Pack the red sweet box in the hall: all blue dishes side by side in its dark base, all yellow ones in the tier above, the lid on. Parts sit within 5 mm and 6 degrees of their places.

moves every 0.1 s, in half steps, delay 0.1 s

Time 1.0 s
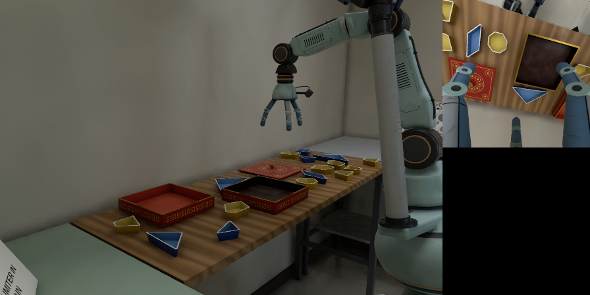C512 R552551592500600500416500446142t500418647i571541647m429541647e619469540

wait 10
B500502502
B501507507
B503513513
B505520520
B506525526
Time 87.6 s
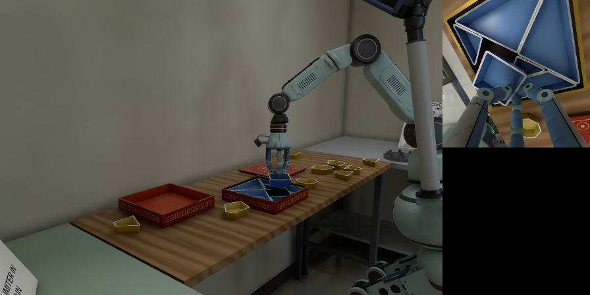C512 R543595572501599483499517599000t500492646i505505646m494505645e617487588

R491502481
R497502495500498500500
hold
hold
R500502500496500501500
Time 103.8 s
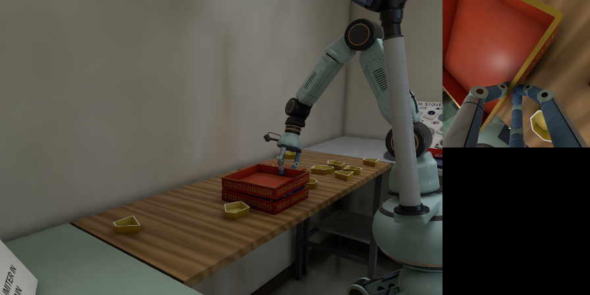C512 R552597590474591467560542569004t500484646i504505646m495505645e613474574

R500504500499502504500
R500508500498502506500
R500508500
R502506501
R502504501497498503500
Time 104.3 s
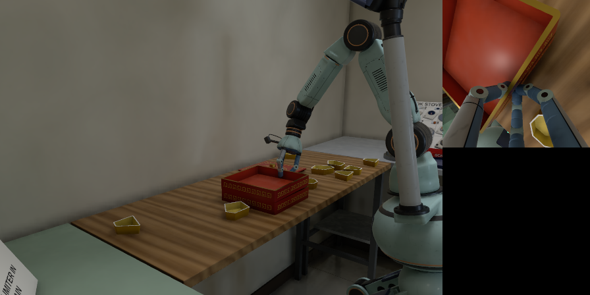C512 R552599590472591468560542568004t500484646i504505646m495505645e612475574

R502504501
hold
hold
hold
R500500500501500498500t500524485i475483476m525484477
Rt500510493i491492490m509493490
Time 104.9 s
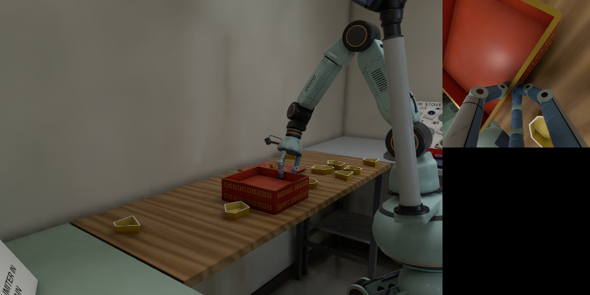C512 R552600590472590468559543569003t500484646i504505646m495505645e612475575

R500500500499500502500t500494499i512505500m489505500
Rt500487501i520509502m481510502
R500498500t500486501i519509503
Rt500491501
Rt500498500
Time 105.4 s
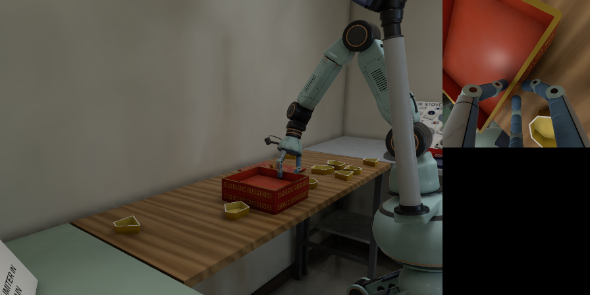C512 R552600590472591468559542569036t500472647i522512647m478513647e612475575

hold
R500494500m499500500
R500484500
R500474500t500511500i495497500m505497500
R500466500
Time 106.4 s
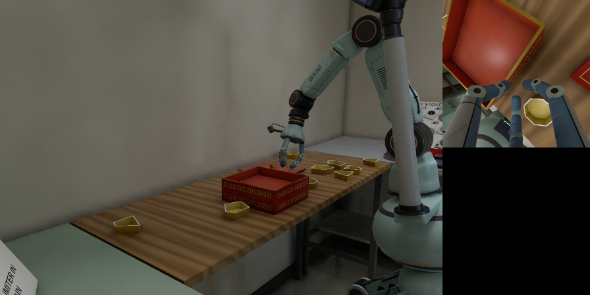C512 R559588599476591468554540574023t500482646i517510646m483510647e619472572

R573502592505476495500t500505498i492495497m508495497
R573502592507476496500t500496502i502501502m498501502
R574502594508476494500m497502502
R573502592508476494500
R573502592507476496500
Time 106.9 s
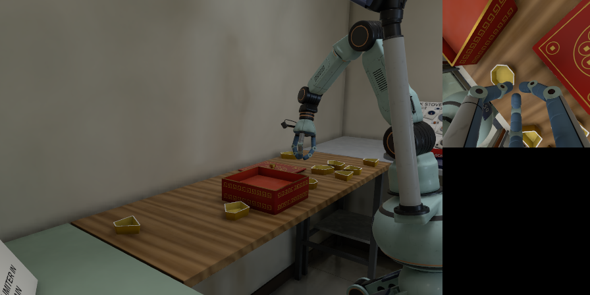C512 R578588621485594469539535585016t500484646i513508646m487508646e619474580

R575502593507476496500
R575502593507476496500
R573502592509476496500
R573504592509476498500
R575508593509476498500
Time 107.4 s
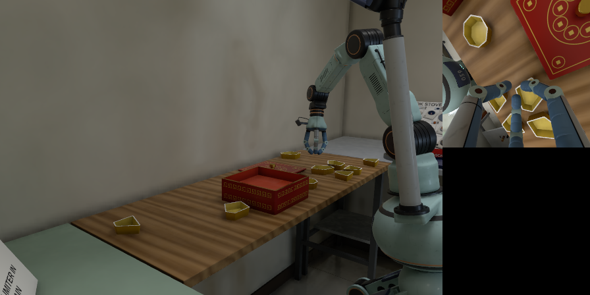C512 R600588649494596473518528594019t500482647i515509646m485509646e622481595

R573510592509478498500
R573514592509478498500
R573518590509476498500
R565524582509478498500
R556530571506482500500
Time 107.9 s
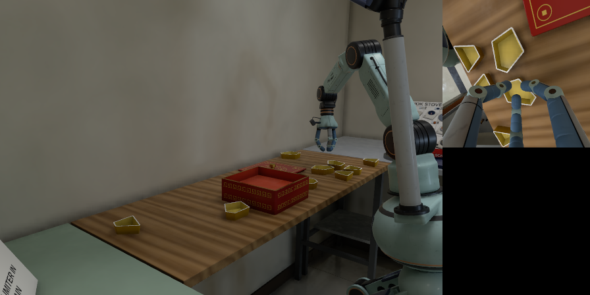C512 R621591673500598479497521598019t500482647i515509646m485509646e628491610

R538532550504488499500
R521532529504492499500
R509524513
R503512503
R500504500
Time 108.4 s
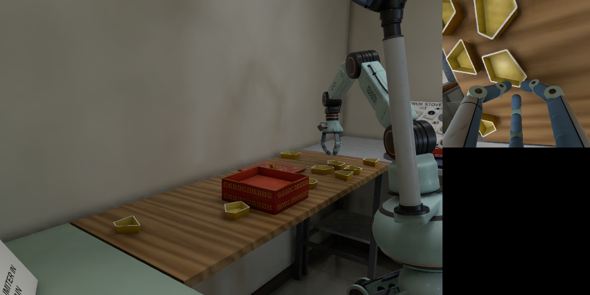C512 R628598683502598482489519598019t500482647i515509646m485509646e630497616

hold
hold
R497504503
R494508507
R492512508
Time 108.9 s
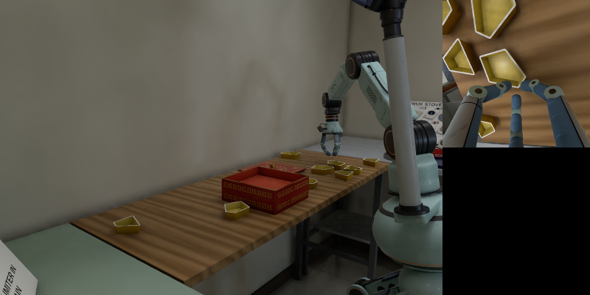C512 R628600683502598482489518598019t500482647i515509646m485509646e630498617

R491514510502498501500
R494518507
R497520503500500500500
R499526502
R500530500
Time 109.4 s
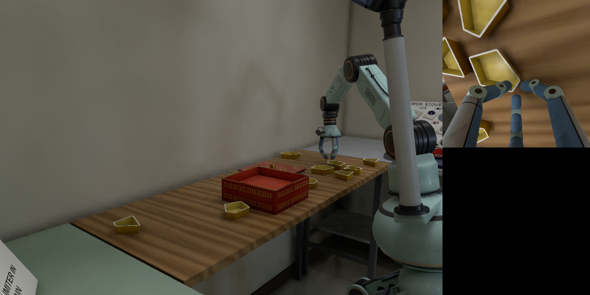C512 R626605685502598482489518598019t500482647i515509646m485509646e629501619

R500524500
R500514500
R500508500
hold
hold
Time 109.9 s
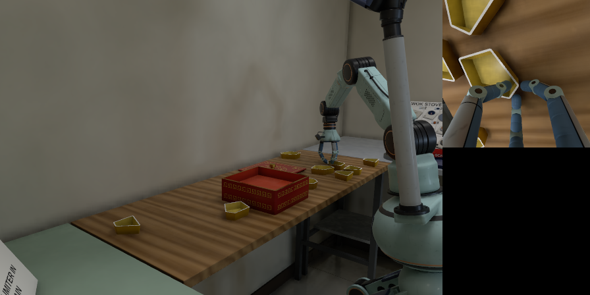C512 R627609685502598482489518598019t500482647i515509646m485509646e629503620

Rt500505500i496498500m503498500
hold
Rt500506500i496498500m504498500
Rt500505500i496498500m504498500
Rt500506500i496498500m504498500
Rt500502500i496497500m504497500
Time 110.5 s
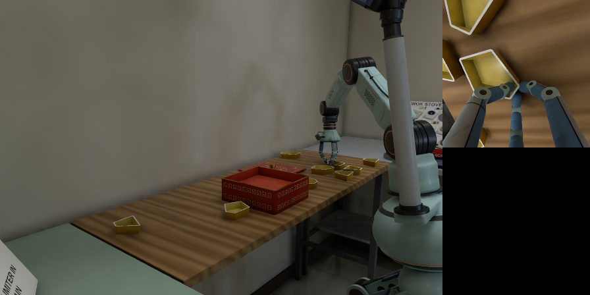C512 R627609685502598482489518598008t500489647i511506647m489507646e629503620

Rt500500499i495497500m504497500
Ri495496500m499500500
Rt500506497i495496497m504497497
Rt500515493i487492490m513492491
Rt500522488i479487483m522487484
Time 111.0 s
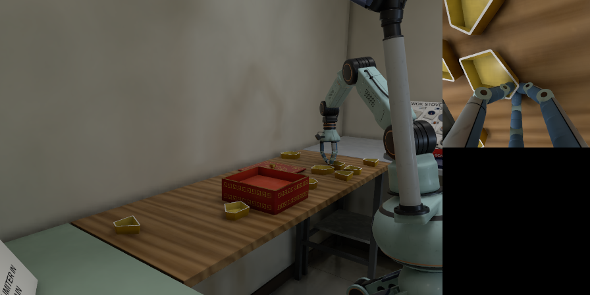C512 R627609685502598482489518598003t500489647i506505647m492505646e629503620

R500496500t500523486i477485480m524485481
R497482497500498500500t500521487i478484481m522485482
R492462490500496500500m522485482
R481442472500490500500i477485480
R465430451500482500500
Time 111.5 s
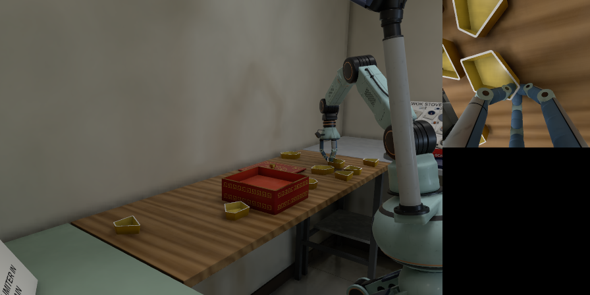C512 R626605684502598483487518598000t500492646i505505646m494505645e628500618

R449434428500474500500
R438448413498468499500
R431460403498464499500
R429470400498464499500
R428478398498464499500
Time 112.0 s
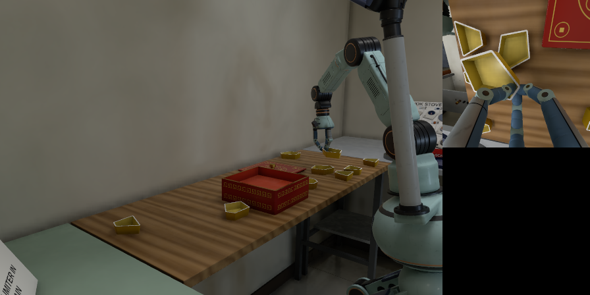C512 R609589662507599485460517590000t500492646i505505646m494505645e622481595

R428484398498464499500
R426490397498462501500
R426492397498462501500
R428496400498462499500
R426498397498462499500
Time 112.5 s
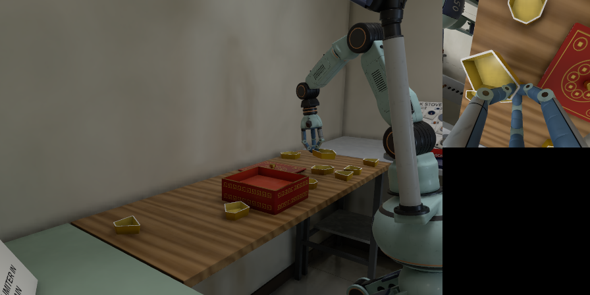C512 R589585634513599488431517570000t500492646i505505646m494505645e619474578

R428498400498464501500
R424500397498462501500
R426500397498462501500
R426500399498464501500
R426500399498464501500
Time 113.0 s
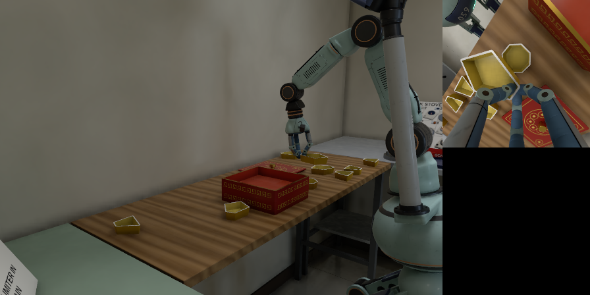C512 R569585606516598494411517541000t500492646i505505646m494505645e616471568

R426500397498462499500
R426500399498462499500
R425500401498464501500
R435502410498468501500
R447504426498474501500
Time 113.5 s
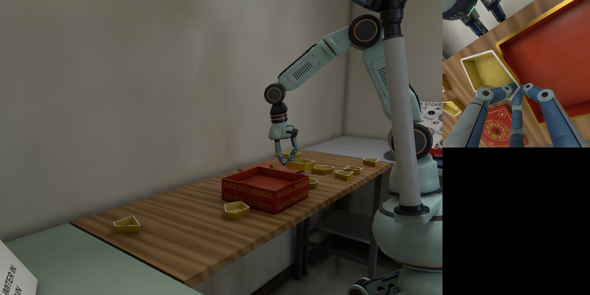C512 R551585581518598499402518511000t500492646i505505646m494505645e610473564

R459506445498480501500
R472506466498486499500
R486504484
hold
R500500500
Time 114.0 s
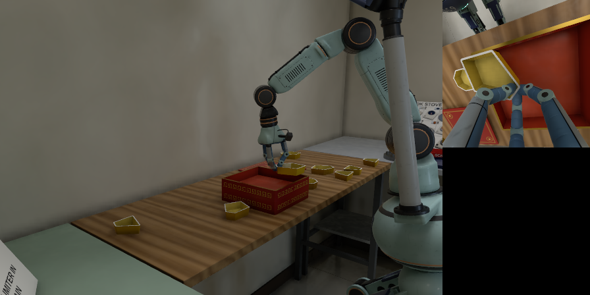C512 R541586568518598501402518495000t500492646i505505646m494505645e603476561

R500500500499500502500
R500500500
hold
hold
R501504498501500498500
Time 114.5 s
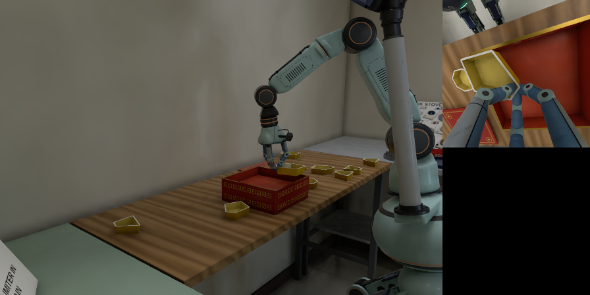C512 R541586568517598501402517495000t500492646i505505646m494505645e603475561

R501508498499498496500
R501510498499498496500
R500514500
R500520500
R500526500
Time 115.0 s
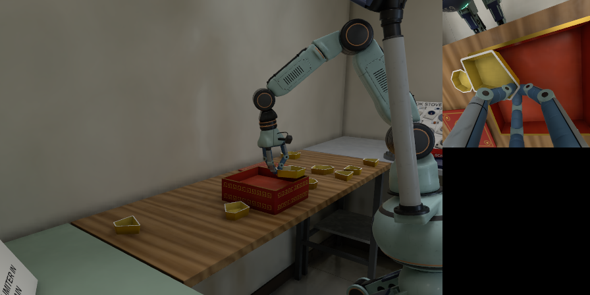C512 R541590567520598501402520494000t500492646i505505646m494505645e600477561

R502528501
R504526499
R504524499
R504520501
R502514501
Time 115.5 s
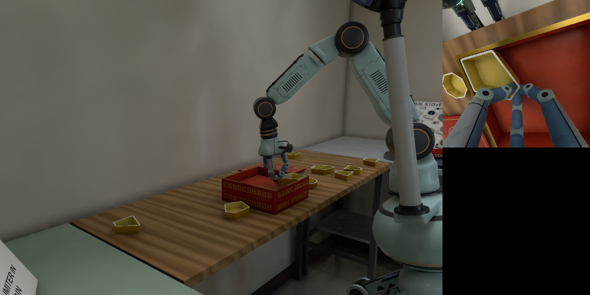C512 R542596567520598501402520494000t500492646i505505646m494505645e598479562

R500508500
hold
hold
hold
R502500501500498500500
Rt500516491i482488486m517489487
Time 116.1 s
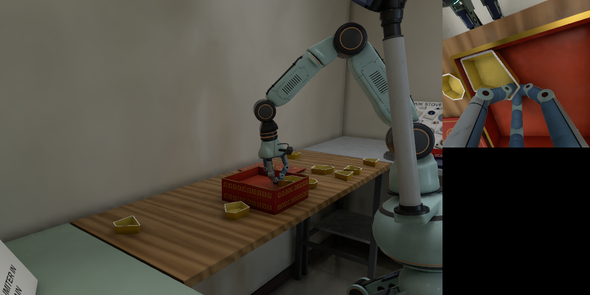C512 R542598568520598501402520493000t500492646i505505646m494505645e597479562

Rt500506497i494496496m506496496
Rt500499500i501500500m499500500
Rt500497500i503501500m497501500
Rt500495500i504502500m496502500
Rt500492499i508503500m494503500
Rt500493500i508503500m494502501
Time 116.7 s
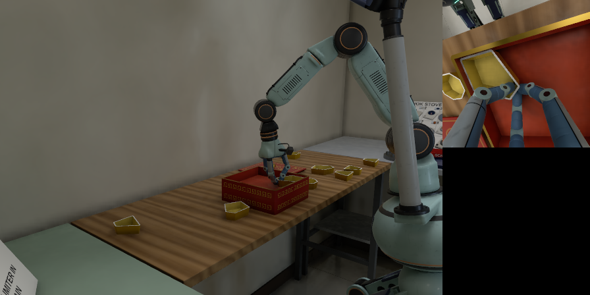C512 R542598568520598501402520493007t500487647i508507646m491507645e597479562

Rt500496500m495502501
hold
R498500501i501500501m498500501
R498498501
R498488501
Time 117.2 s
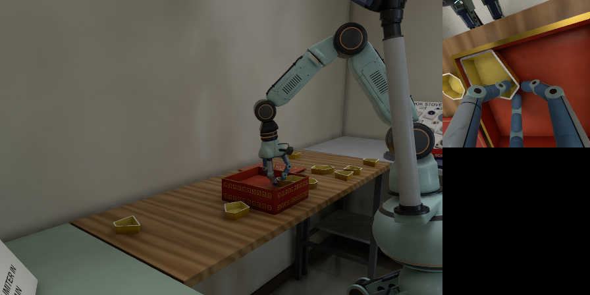C512 R542598568520598501402520493020t500482646i515509646m485509646e597479562

R498478499
R500468500
R505462505500502500500
R523466529500510500500
R545478556500520500500
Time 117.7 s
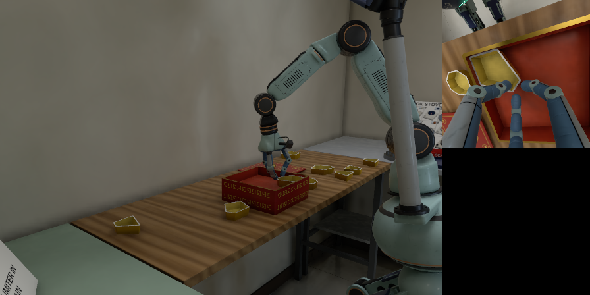C512 R543590569519598501402519494020t500482646i515509647m485509647e602476562

R564490577500528500500
R577496591500534500500
R582500595500536500500
R582500595501536498500
R582500595502536499500
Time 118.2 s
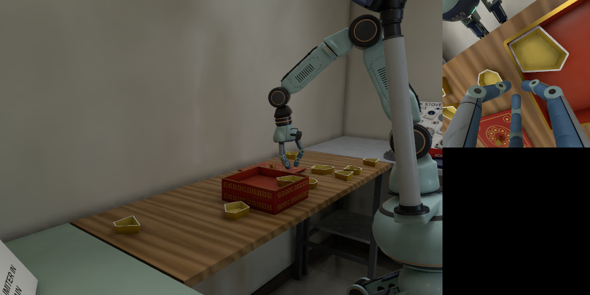C512 R562588592518598494405519523020t500482646i515509647m485509647e615472567

R583500593502536499500
R585502591502536499500
R585502591502536499500
R587500592502536499500
R588500590502536499500
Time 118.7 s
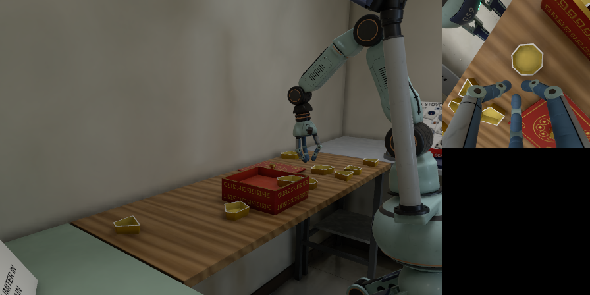C512 R583588614515598489416518551020t500482646i515509647m485509647e620471571

R588500588502536499500
R589500584502534499500
R592502583502534499500
R594502583502536499500
R594500583502536499500
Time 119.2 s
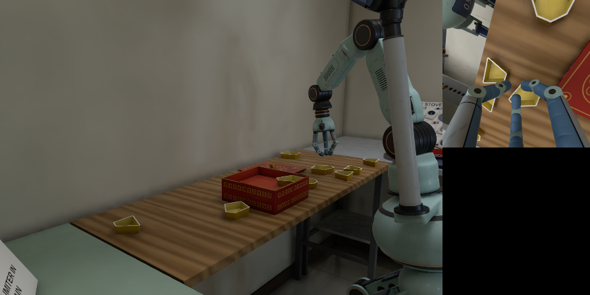C512 R611588640510598485441517579020t500482646i515509647m485509647e625474583

R596500582502536499500
R599502580501536498500
R599504578501536498500
R600506576502536499500
R600506575502536499500
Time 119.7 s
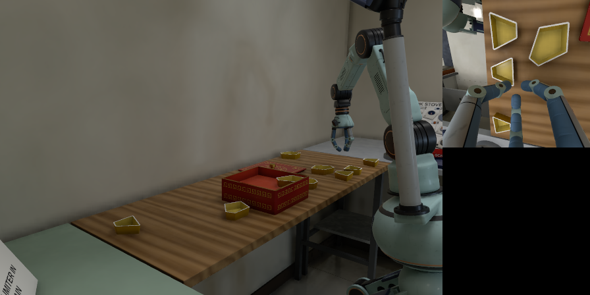C512 R638588662504598483471517594020t500482646i515509647m485509647e633481599

R601508573502536499500
R601512573502536499500
R601516571502534499500
R600520568502534499500
R586524558501530498500
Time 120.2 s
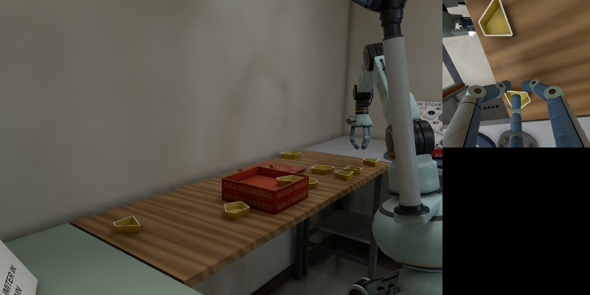C512 R665591681498599484504517599020t500482646i515509647m485509647e648494615

R572530548501524498500
R545532533502516499500
R524528517502508499500
R509516506
R501506502
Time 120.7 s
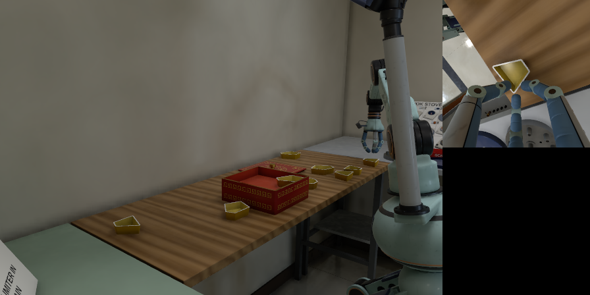C512 R680598690496599484521516596020t500482646i515509647m485509647e656505623

hold
hold
R498504501
R495508505
R494512509
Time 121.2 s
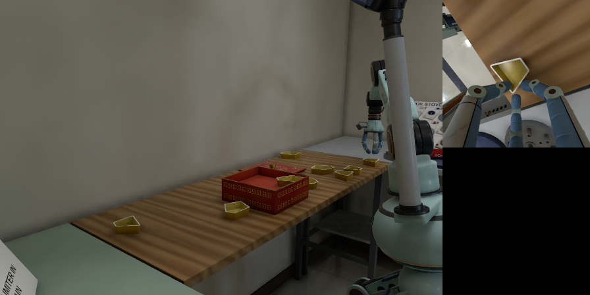C512 R679599690497599485520516597020t500482646i515509647m485509647e655505623

R493516511
R494518509502502501500
R497520503
R500526500
R500530500
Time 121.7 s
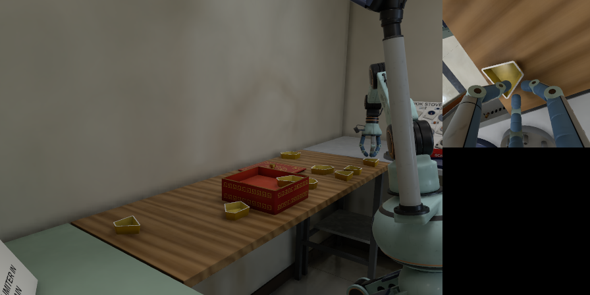C512 R678604692496599485521515597020t500482646i515509647m485509647e655508625

R500524500
R500514500
R500508500
hold
hold
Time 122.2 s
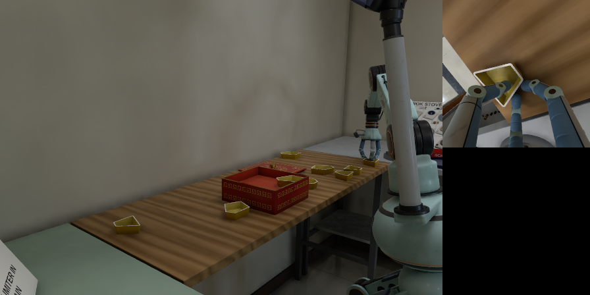C512 R678609692496599485521515597020t500482646i515509647m485509647e655510626

Rt500505500i495497500m505497500
hold
Rt500505500i495497500m505497500
Rt500505500i495497499m505497499
Rt500505500i495497500m505497500
